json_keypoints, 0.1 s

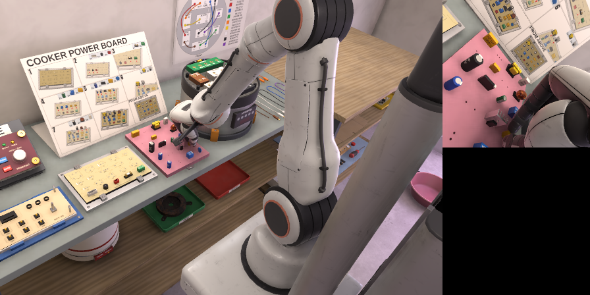R 557 -164 25, 4 -37 -93, 100 -5 6, 0, tips 21 54 177, 23 79 179, 9 62 105, -14 57 93, -30 56 84. Base. Camera -111 488 780, 49 -60 -64, -69 -71 15
{"arm": {"points": [552.2, -119.9, 136.6, 546.6, -163.4, 24.4, 566.5, -164.4, 25.6], "thumb": [21.2, 53.8, 177.0], "index": [22.8, 78.9, 178.7], "middle": [8.6, 62.0, 104.7], "ring": [-14.0, 57.2, 93.3], "little": [-30.4, 55.6, 83.8]}, "base": [0.0, 0.0, 0.000]}

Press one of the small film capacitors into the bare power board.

{"arm": {"points": [552.2, -119.9, 136.2, 546.5, -163.4, 24.1, 566.5, -164.5, 25.3], "thumb": [23.1, 70.5, 171.2], "index": [25.8, 63.5, 172.7], "middle": [8.6, 61.4, 99.5], "ring": [-14.1, 57.2, 89.8], "little": [-29.3, 55.6, 80.5]}}
